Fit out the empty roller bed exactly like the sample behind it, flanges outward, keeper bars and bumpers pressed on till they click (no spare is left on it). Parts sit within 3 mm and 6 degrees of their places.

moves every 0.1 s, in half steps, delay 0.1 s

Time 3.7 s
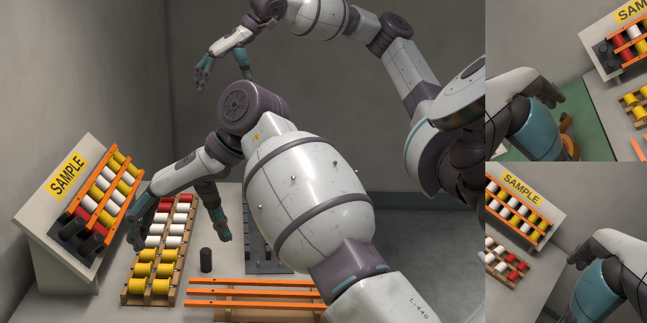C525 R494600586501600500400501493119t521486652i530630654m506630655e619575639 L479618424501600500600499507119t522514652i530370654m506370654e561612338

hold
R500494500 L500494500e493514505
R502478500e504480500 L502478500e482526516
R502460500e506462499 L502460500e475524527
R502446500500500502500e506448497 L502446500e474514533
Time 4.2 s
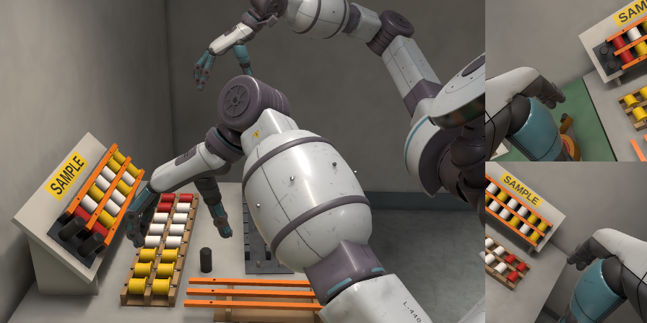C525 R494596586501600500400501493119t521486652i530630654m506630655e619571639 L479613424500600501600500507119t522514652i530370654m506370654e558616341

R502442500e505442495 L500442500e474506535
R500446500e505444493 L500446502e478498533
R498456500e503452496 L498456502498500500500e483494528
R498464500e502456498 L498464500e487496526
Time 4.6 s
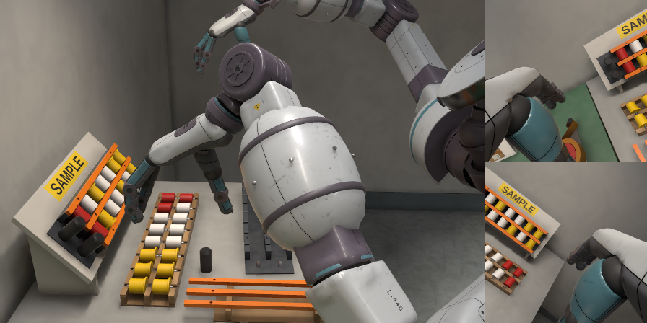C525 R494585586500600500400500493119t521486652i530630654m506630655e620560637 L480602424500600501600500507119t522514652i530370654m506370654e553616348

R498470500e502456500 L498470500e487500528
R498480500500500498500e500468500 L498482500e487512528
R498496500 L498498500e488520522
R498504500
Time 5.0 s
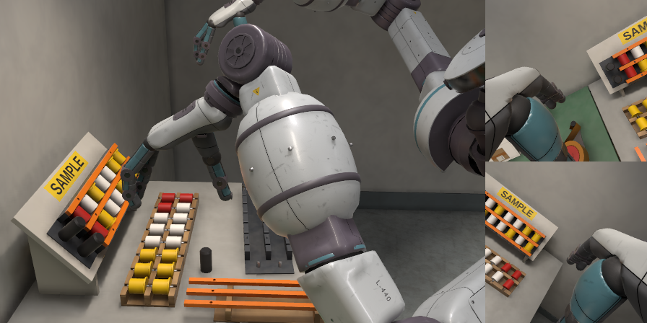C525 R494581586501600500400501493119t521486652i530630654m506630655e620553637 L479598424500600500600500507119t522514652i530370654m506370654e551618353

hold
L500496500500500500500
hold
L507498495e507494491
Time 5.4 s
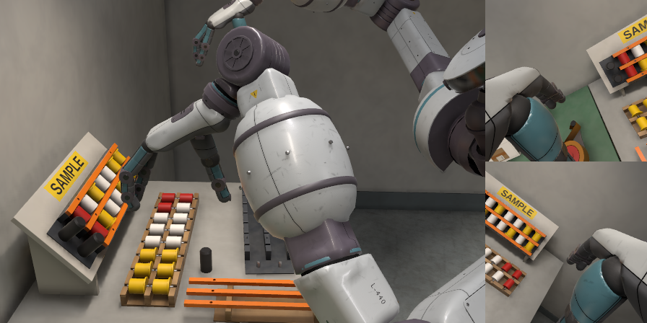C525 R494581586501600500400501493119t521486652i530630654m506630655e620553637 L479598424500600500600500507119t522514652i530370654m506370654e551618353

L517500488e521482471
L540500465e542482449
L573500435e566496428
L600496413
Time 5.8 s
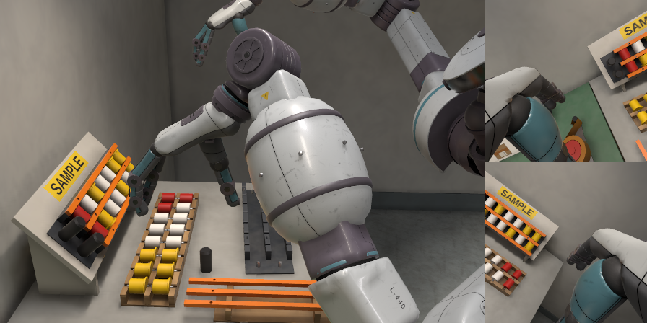C525 R494581587501600500400501493119t521486652i530630654m506630655e620553637 L487598418500600500600500507119t522514652i530370654m506370654e559616344

L613500404
L615500402
L615502402
L615500402
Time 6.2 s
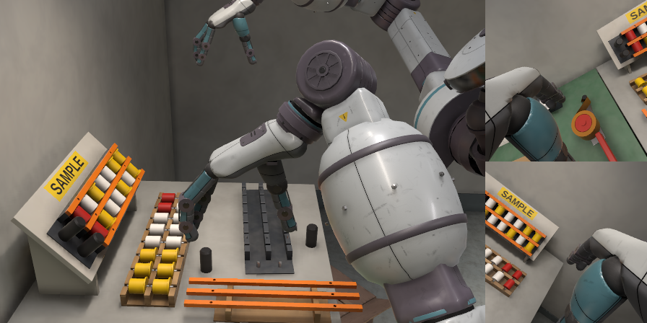C525 R494581586501600500400501493119t521486652i530630654m506630655e620554637 L510598398499600500600501507119t522514652i530370654m506370654e581619325

L615500402e652488421
L608500408e661476430
L595500420e657470445
L580498430
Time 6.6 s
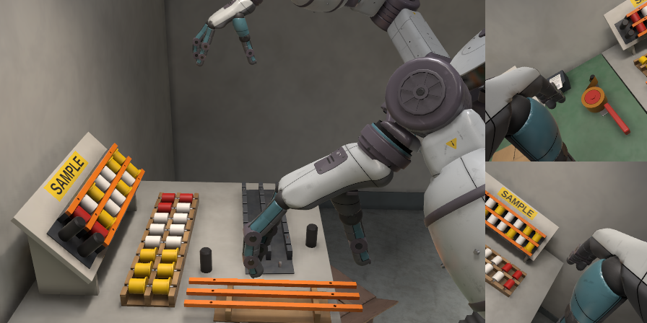C525 R494581586501600500400501493119t521486652i530630654m506630655e620554637 L531598379499600500600501507119t522514652i530370654m506370654e613615311

L560500448
L540498465
L520500483
hold
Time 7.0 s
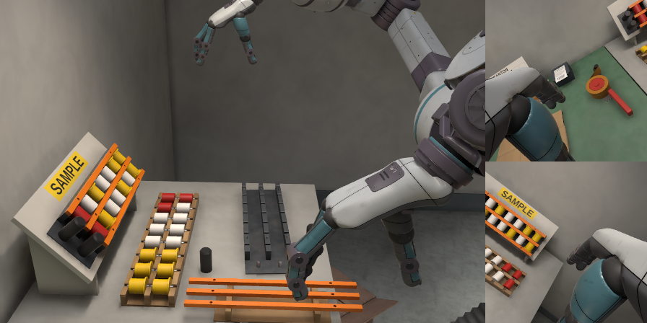C525 R494581586501600500400501493119t521486652i530630654m506630655e620553637 L541598371500600500600500507119t522514652i530370654m506370654e634608306

hold
hold
hold
B493504493
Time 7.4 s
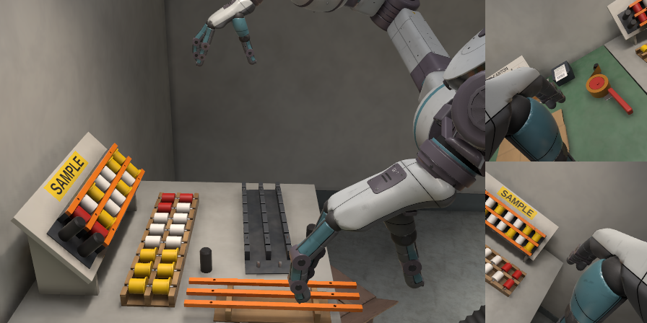C525 R494581586501600500400501493119t521486652i530630654m506630655e620553637 L540598371500600500600500507119t522514652i530370654m506370654e634608306

B482511479
B470519465
B465523459
B469520466
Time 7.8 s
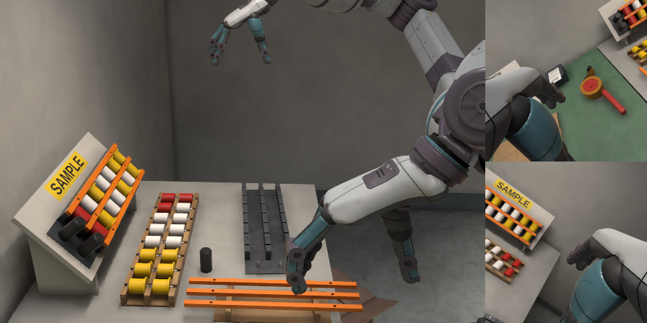C525 R513581594501600500400501501119t521486652i530630654m506630655e643553634 L542598376501600500600499499119t522514652i530370654m506370654e630608303

L503500496500500500500 B483511481
L488504501
hold
hold
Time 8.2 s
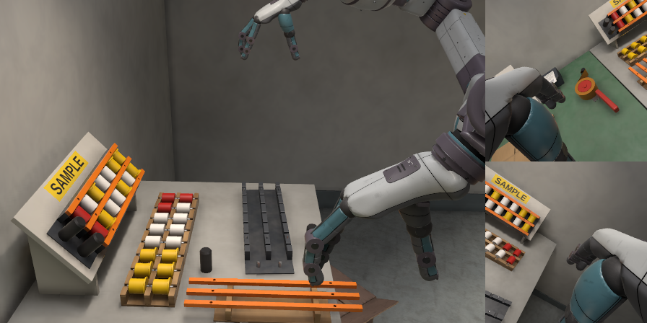C525 R522581596501600500400501504119t521486652i530630654m506630655e653554633 L543598377501600500600499496119t522514652i530370654m506370654e629608302

hold
hold
hold
hold
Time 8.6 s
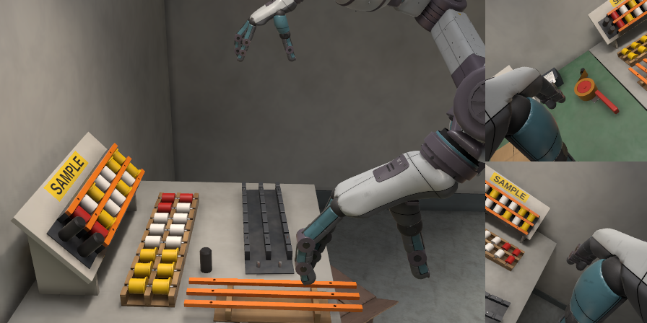C525 R522580596501600500400501504119t521486652i530630654m506630655e653553633 L544598377500600500600500496119t522514652i530370654m506370654e629608302

hold
hold
hold
hold
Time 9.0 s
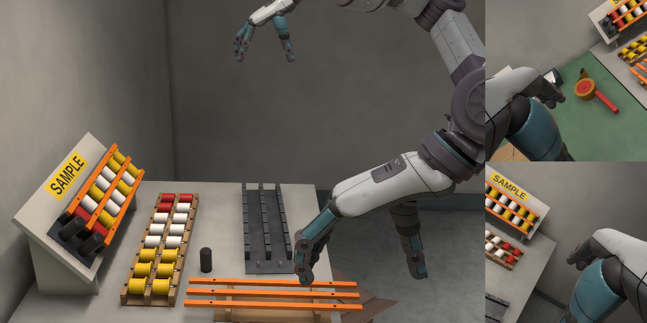C525 R522581597501600500400501504119t521486652i530630654m506630655e653553633 L543598377501600500600499496119t522514652i530370654m506370654e628608302

R502500500
R501502506
R501504510
R504504516498500500500e508506503
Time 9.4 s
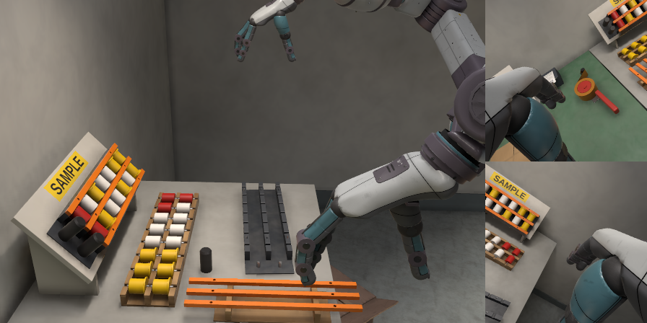C525 R522581597501600500400501504119t521486652i530630654m506630655e653554633 L543598377501600500600499496119t522514652i530370654m506370654e629608302

R506504517e511508505
R509504521e513512507
R509508525498502500500e515516508
R510512529e515518508
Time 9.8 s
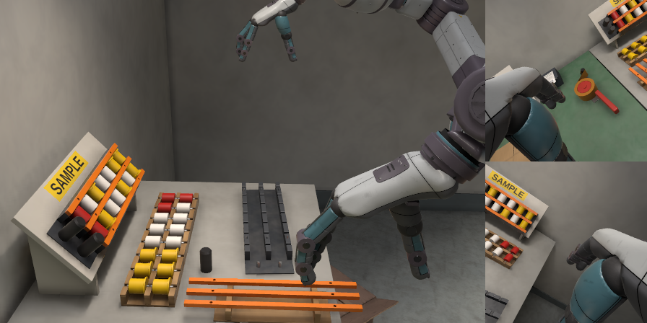C525 R524582601500600498400501505119t521486652i530630654m506630655e655557634 L543598377501600500600499496119t522514652i530370654m506370654e629608302

R510512533496500500500e515518508
R510514535e517522510
R512516537496500500500e517524510
R512520537496500500500e518528512
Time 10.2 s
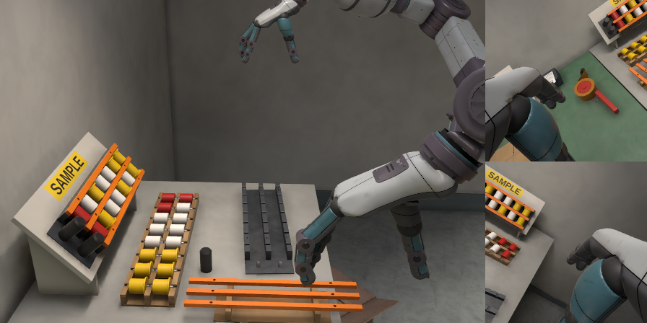C525 R526586608500600496400500505119t521486652i530630654m506630655e659561636 L543598377501600500600499496119t522514652i530370654m506370654e629608302

R512520537496500500500e518530512
R512524537496498500500e518532512
R512528537494498501500e516538512
R510530537494496501500e516540512
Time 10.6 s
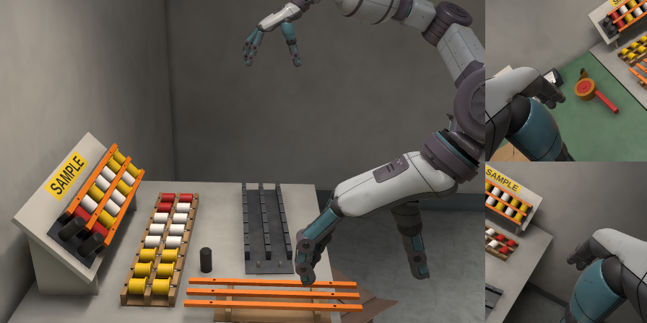C525 R528590615499600492400499504119t521486652i530630654m506630655e663569639 L543598377501600500600499496119t522514652i530370654m506370654e629608302

R508534535494496501500e511538511
R508538531494496501500e509540511
R505540528494494501500e507542511
R503542524494494501500e503548512
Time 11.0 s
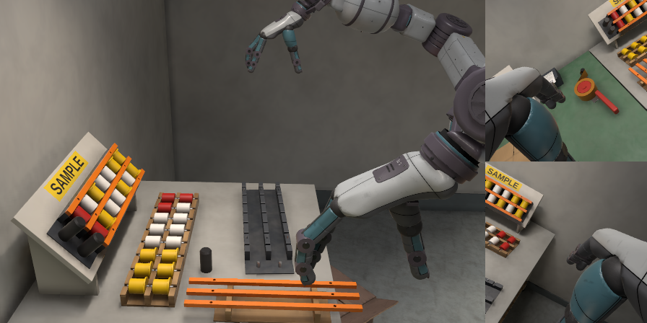C525 R530598622499599487400499500119t521486652i530630654m506630655e665578642 L543598377501600500600499496119t522514652i530370654m506370654e629608302

R500544520494492499500e499546510
R498548514494492499500e495546509
R493548509494490501500e495550509
R489548505494488503500e489548507
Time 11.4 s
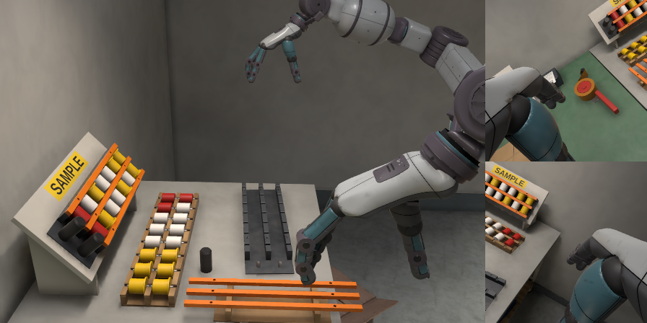C525 R530607625499598483400498494119t521486652i530630654m506630655e664588644 L543598377501600500600499496119t522514652i530370654m506370654e629608302

R486546500494488503500e481548506
R483548494494488501500e481552506
R478546487494486501500e472550505
R476544481496484502500e470544506
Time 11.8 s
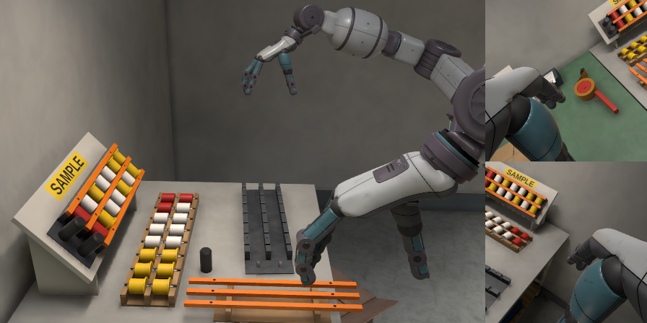C525 R527615624499598479401496487119t521486652i530630654m506630655e662595645 L543598377501600500600499496119t522514652i530370654m506370654e628609302

R473546475496484502500
R470540469496484502500
R468538466498482502500e460536499 Le500500498
R465534464498482504500e458530499
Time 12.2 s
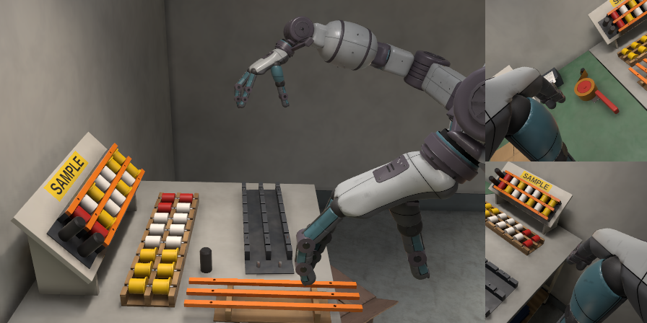C525 R520625617500597476404494473119t521486652i530630654m506630655e653606645 L543598377501600500600499496119t522514652i530370654m506370654e628609302

R463528460498482504500e455524497
R462528456500482504500e453522496
R462522452500480504500e453516494 Le504496498
R464520450500480504500e451516492
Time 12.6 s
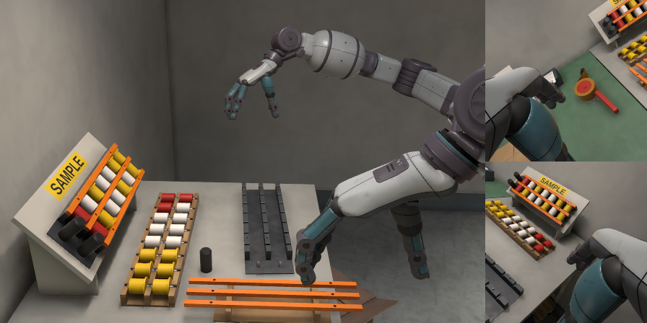C525 R512631609501597476409491461119t521486652i530630654m506630655e643611644 L543598377501600500600499496119t522514652i530370654m506370654e628609302

R464516450503480506500e453510492
R466514452505482505500e455504491
R466508452505482505500e457500491
R466506452505482505500e454498489
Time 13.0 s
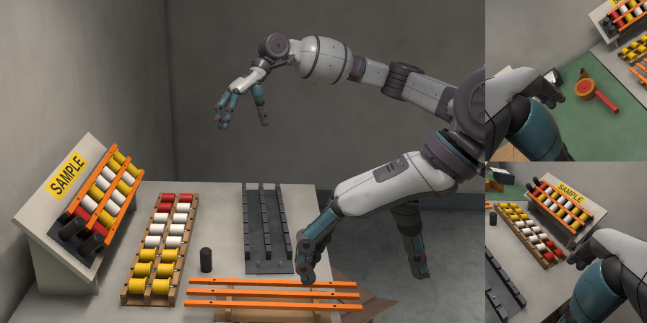C525 R505633599501598479415489448119t521486652i530630654m506630655e633612642 L543598377501600500600499496119t522514652i530370654m506370654e628609302

R468504449505482505500e456494489
R470502453505484505500e458490489
R473502457506484503500e456490487
R475498459506484503500e458488487
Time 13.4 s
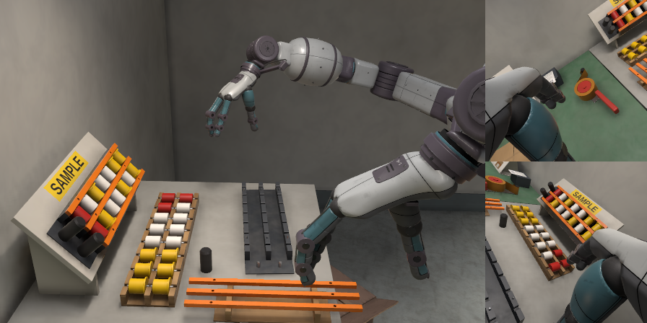C525 R499634590500598482422488439119t521486652i530630654m506630655e626611640 L543598377501600500600499496119t522514652i530370654m506370654e628609302

R477498460507486505500e462484488
R477496462507486505500e471486489
R480494466507488505500e471484489
R482494468506488503500e473482489
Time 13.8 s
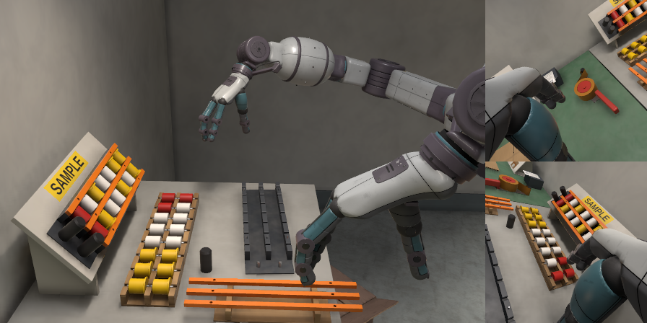C525 R494633582498599487430490430119t521486652i530630654m506630655e617607637 L543598377501600500600499496119t522514652i530370654m506370654e628608302

R485496474506490503500e473484489
R485494476504490503500e479488490
R487494479504492503500e481486492 Le502498500
R490496481504492503500e481482492
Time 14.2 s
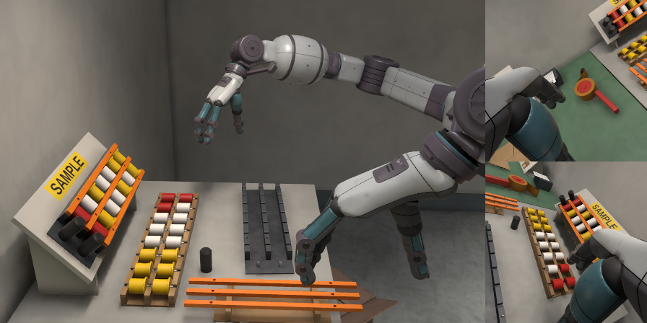C525 R491632577497600491435491424119t521486652i530630654m506630655e612604635 L543598377501600500600499496119t522514652i530370654m506370654e629608302

R490496483504494503500e487486493
R490494485504494502500e487490493 Le502498500
R495496491504496502500e489490495
R497500494 Le496506500
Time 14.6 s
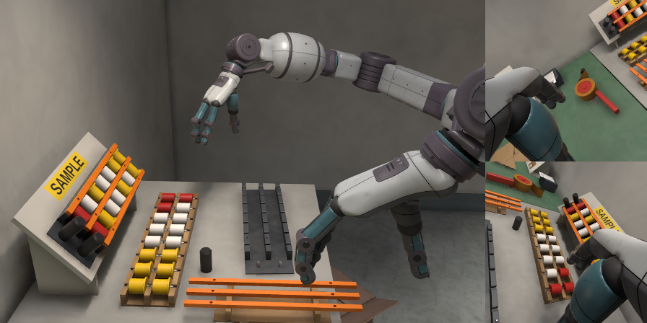C525 R489632574496600494438493422119t521486652i530630654m506630655e609602634 L544598377501600500600499496119t522514652i530370654m506370654e628609302

R497496494500498502500
hold
R500500500
hold
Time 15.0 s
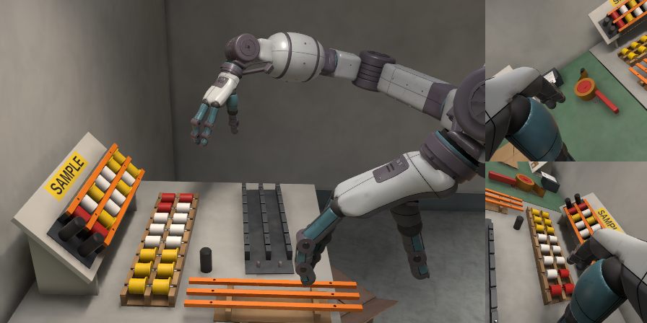C525 R489631573495600494439493421119t521486652i530630654m506630655e609601634 L544598377501600500600499496119t522514652i530370654m506370654e629608302

hold
hold
hold
Ri498500500m500484500
Ri495500500m500452488
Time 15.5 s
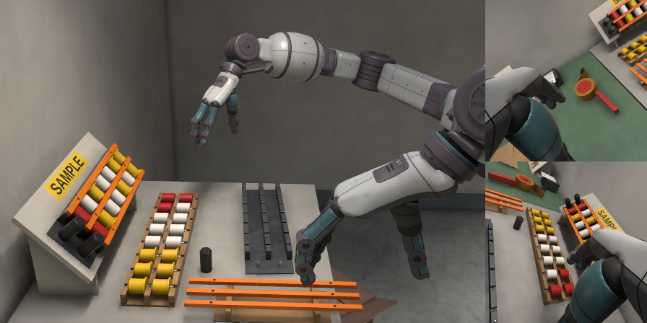C525 R489631574495600494439493421119t521486652i529630654m506627655e609601634 L543598377501600500600499496119t522514652i530370654m506370654e629608302

Ri493500499m502432459
Ri494500499m503445442
Rm503474454
hold
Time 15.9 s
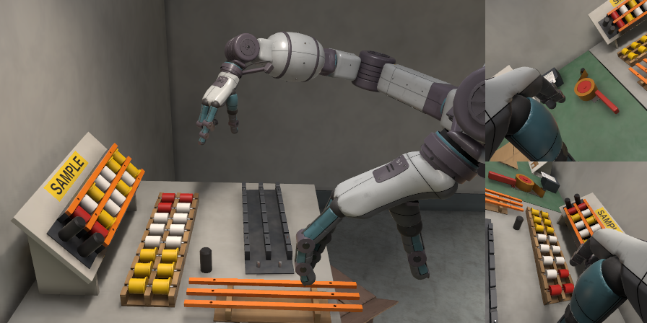C525 R489631574496600494439493421086t521486652i522629653m508555599e609601634 L543598377501600500600499496119t522514652i530370654m506370654e629608302

Rm500499494
Rm500500498
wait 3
R498500496500498500500t500502501i500491502
R491500493500494500500t500505501i500487502
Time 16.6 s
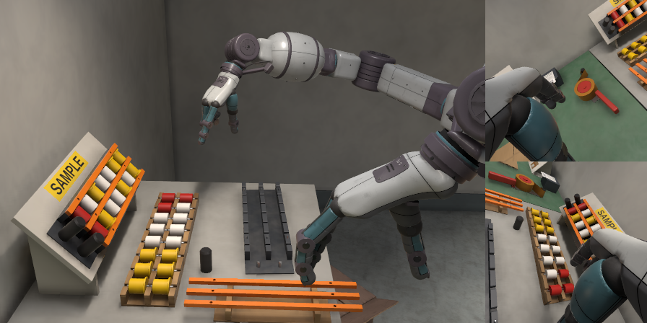C525 R488631573496600494439493421084t521486652i522627653m509554593e608601634 L543598377501600500600499496119t522514652i530370654m506370654e629608302

R480502486500484500500t500508501i500486501
R467504480498474500500t500511501i500489500
R459518475498468500500t500512501i500490500
R454536473498466500500i500490500
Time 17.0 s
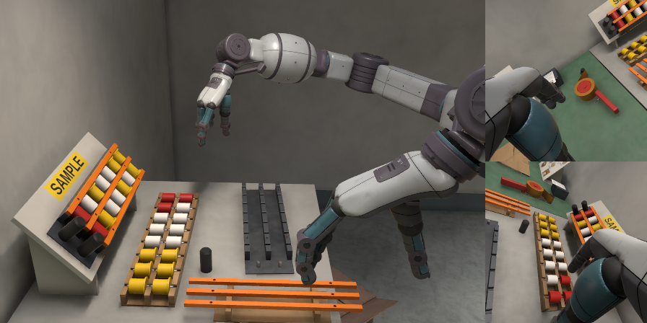C525 R483632570496600492453491412062t522499655i522610654m509554593e599602629 L544598377501600500600499496119t522514652i530370654m506370654e629608302

R454564473500466500500t500505498i500489500
R456590473500464500500t500506499i500489500e432532452
R456604473498464500500t500508499i500489500e431536448
R456604473498466500500t499510500i500489500e431540442
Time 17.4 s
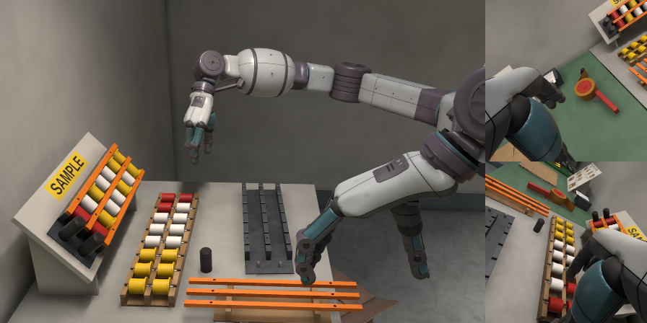C525 R474648564498599490477490403048t522507653i522596654m509554593e585609619 L544598377501600500600499496119t522514652i530370654m506370654e629608302

R458590473500468500500t500511500i501490500e428534436
R463566474500470500500t500511500i500496500
R474536483500480500500t500511500i500497500
R487514490500490500500t500511500
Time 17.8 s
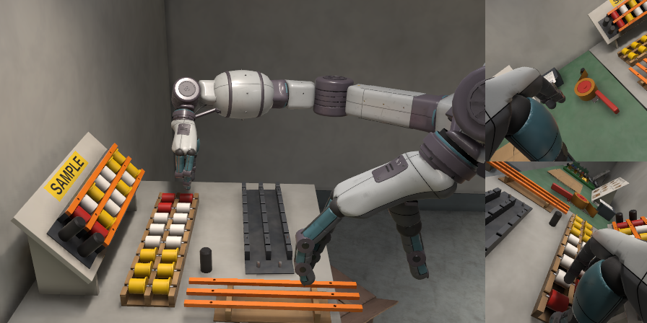C525 R467663560501599488496488401032t521519653i522588654m509554593e574614610 L543598377501600500600499496119t522514652i530370654m506370654e629608302

R496500497t500499500i500499500
R500498500t501507499i502489498m500500498
Rt500500501i500499500m499500500
R500500500500498500500t500504501m500500501
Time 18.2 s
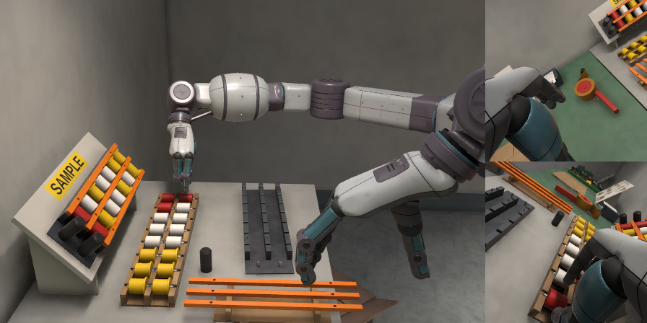C525 R466663559501599488498488401022t522526653i523582654m509554592e571615606 L544598377501600500600499496119t522514652i530370654m506370654e629608302

Rt499501500i499502501m500500501
Rt501516497i502487497m500500498
Rt500502499i500501500m500500499
R498506500m500500501
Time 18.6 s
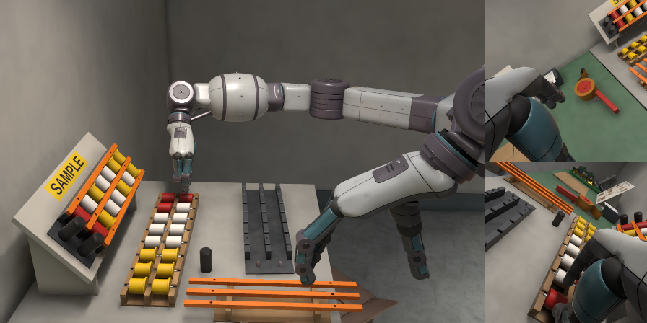C525 R466663559501599488499488401010t522535652i524577653m508554591e570615606 L543598377501600500600499496119t522514652i530370654m506370654e629608302

R498516500
R498534498t500498501m500500501
R500546496i500500501
R500542496t500504500i500497500
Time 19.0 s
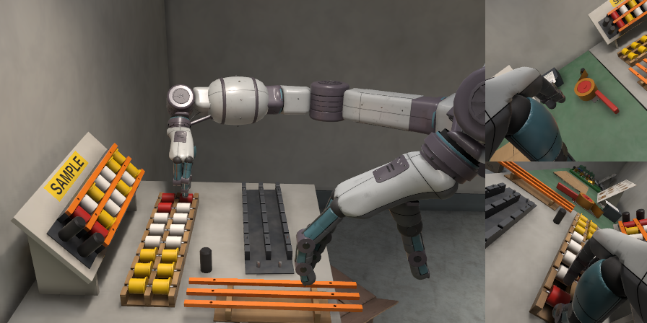C525 R466669558501599488499488401020t521530653i523586655m509554593e570618605 L543598377501600500600499496119t522514652i530370654m506370654e629608302

R500526496500500502500t500505500i500495500
R500510498t500505500i500494500
Rt500504500i499500500
Rt500501500i500498499
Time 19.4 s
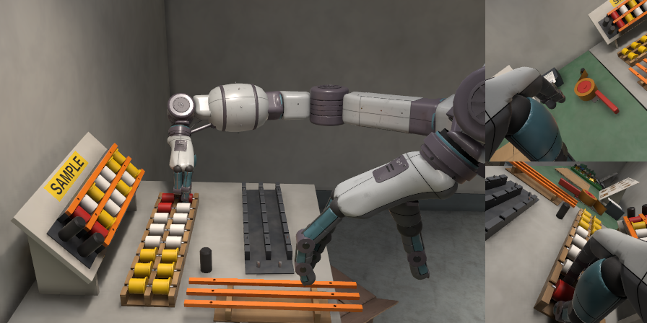C525 R466672558500599488499488401014t521534653i523583655m509554593e570620605 L544598377501600500600499496119t522514652i530370654m506370654e629608302

R500502500t500504499i501494498m500500497
Rt500505498i501492498m500499496
Rt500506499i501492499
R500492500m500500496
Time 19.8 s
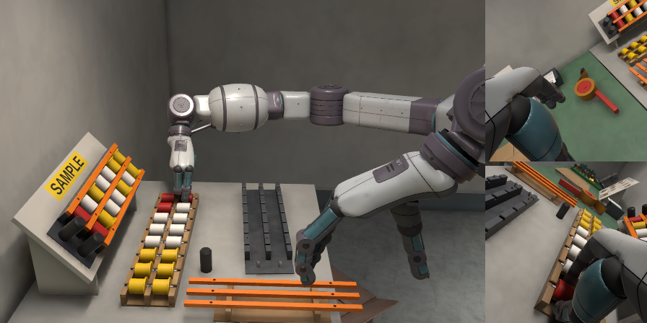C525 R466673558501599488499488401013t521534653i523582655m509554590e571620605 L543598377501600500600499496119t522514652i530370654m506370654e629608302

R500478500m500500496e500482502
R504456498m500500496
R509432491t501507498m500500496
R525434471
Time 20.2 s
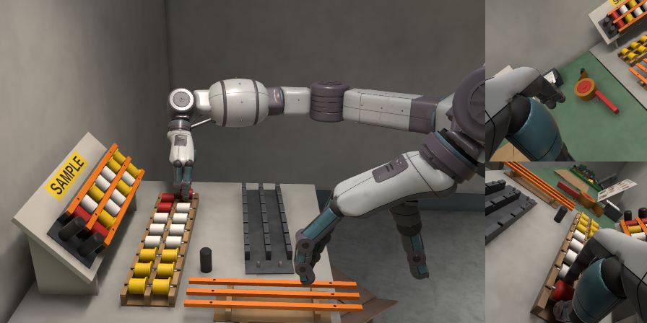C525 R466665557500599488499488401013t521534653i523581655m509554585e571616606 L543598377501600500600499496119t522514652i530370654m506370654e629608302

R546460446502498500500m500500496
R565488424e530492535
R574498415m500501497
R576498412498498498500
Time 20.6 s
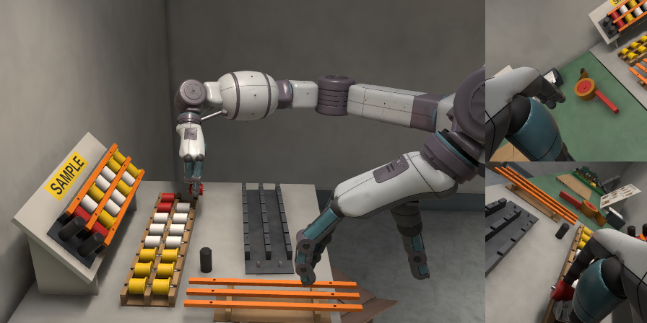C525 R478659543500600490500490400013t521534653i523581655m509554581e577613613 L543598377501600500600499496119t522514652i530370654m506370654e629608302

R578500410498496498500
R578500410m500501498e520500518
R578500408500496500500e516496514
R578500408e509494509
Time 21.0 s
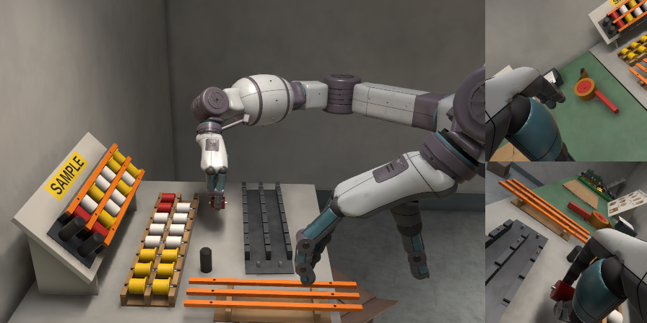C525 R493659525501600491502491400014t521534653i523581655m509556578e582613617 L543598377501600500600499496119t522514652i530370654m506370654e629608302

R578502408e507500505
R576506412498498498500e502502502
R574512415498496498500e498502498
R560522430
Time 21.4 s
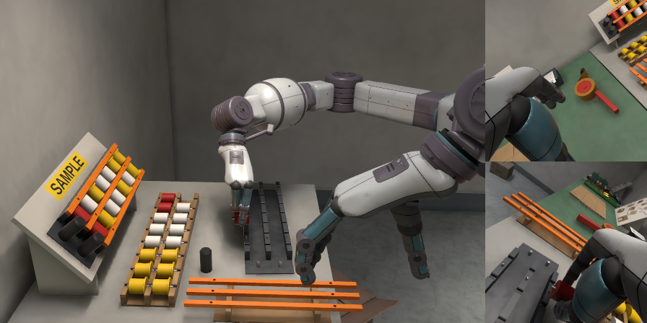C525 R509661507501600491504491400014t521534653i523581655m509556578e582613617 L544598377501600500600499496119t522514652i530370654m506370654e629608302

R539526453
R519524478
hold
R500502500
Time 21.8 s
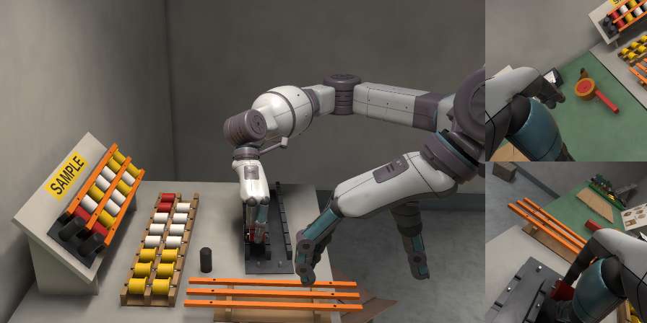C525 R514665500501600491504491401014t521534653i523581655m509556578e581615616 L543598377501600500600499496119t522514652i530370654m506370654e629608302

hold
hold
R502504500
R504508502500498502500
